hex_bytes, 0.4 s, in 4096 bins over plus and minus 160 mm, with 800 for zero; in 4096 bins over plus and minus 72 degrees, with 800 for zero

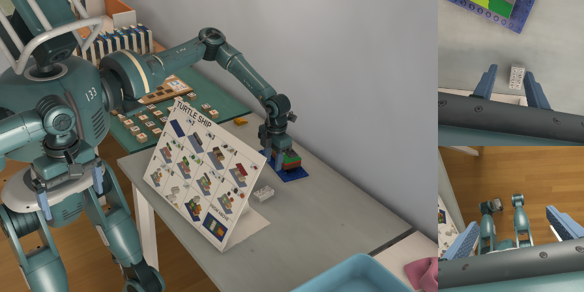R -299 683 785, 0 100 0, -73 0 -69, 110. L 182 935 1263, 1 100 0, 55 0 -84, 44. Base. Camera 1795, 1 57 82, 100 -1 0

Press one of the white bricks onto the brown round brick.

8008008008008008000005DD91CA477F880977698F800800800
